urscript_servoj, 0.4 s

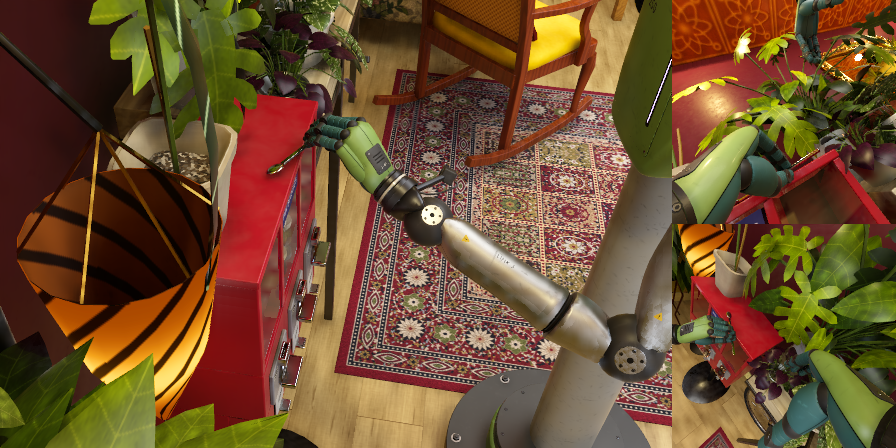R joints 103 45 -66 115 81 -96 55, 485 -140 1258, 0 0 -100, 98 21 0, 96, tips 15 -12 123, 21 106 124, 4 106 125, -13 107 122, -28 104 102. L joints 17 21 -27 103 -37 7 66, 607 44 1059, 77 -58 -28, -22 18 -96, 0, tips 15 -41 124, 17 -54 125, 5 -54 126, -13 -54 122, -27 -55 109. Camera 589 981 1739, -1 -73 -68, -100 -2 3
servoj([1.7938, 0.7886, -1.1538, 2.0023, 1.4102, -1.6750, 0.9660]) # right
rq_move(0) # right
set_thumb([0.015, -0.012, 0.123]) # right
set_index([0.021, 0.106, 0.124]) # right
set_middle([0.004, 0.106, 0.125]) # right
set_ring([-0.013, 0.107, 0.122]) # right
set_little([-0.028, 0.104, 0.102]) # right
servoj([0.2997, 0.3663, -0.4637, 1.7937, -0.6419, 0.1206, 1.1502]) # left
rq_move(255) # left
set_thumb([0.015, -0.041, 0.124]) # left
set_index([0.017, -0.054, 0.125]) # left
set_middle([0.005, -0.054, 0.126]) # left
set_ring([-0.013, -0.054, 0.122]) # left
set_little([-0.027, -0.055, 0.109]) # left

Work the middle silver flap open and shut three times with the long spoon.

servoj([0.2549, 0.4364, -0.5161, 1.9629, -0.6660, -0.0631, 1.1834]) # left
set_thumb([0.019, -0.073, 0.107]) # left
set_index([0.019, -0.037, 0.117]) # left
set_middle([0.005, -0.043, 0.120]) # left
set_ring([-0.012, -0.047, 0.119]) # left
